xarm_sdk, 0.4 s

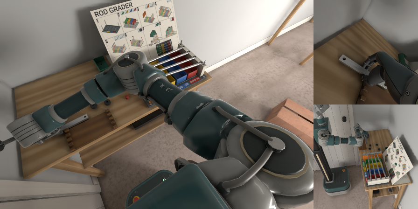R 511 196 14, 0 0 -100, 100 2 0, 17, tips 15 30 124, 24 63 125, 7 63 125, -9 40 60, -21 39 54. Base. Head -32 59. Camera 111 -37 564, 44 -28 -85, -53 -85 0
arm.set_servo_cartesian([510.7, 196.2, 14.5, -179.9, 0.0, 91.0])
arm.set_gripper_position(153)
arm.move_thumb(15.2, 30.5, 124.0)
arm.move_index(23.6, 62.8, 125.1)
arm.move_middle(6.7, 62.8, 125.0)
arm.move_ring(-9.5, 40.2, 60.1)
arm.move_little(-20.5, 39.2, 54.3)
base.move(0.0, 0.0, 0.0)
head.move(-32.0, 58.6)

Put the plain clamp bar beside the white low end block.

arm.set_servo_cartesian([511.0, 196.6, 25.9, -180.0, 0.0, 91.0])
arm.set_gripper_position(25)
arm.move_thumb(16.1, 43.8, 119.8)
arm.move_index(22.7, 56.7, 123.3)
arm.move_middle(6.2, 56.6, 122.5)
arm.move_ring(-9.5, 41.2, 57.1)
arm.move_little(-20.5, 39.2, 52.3)
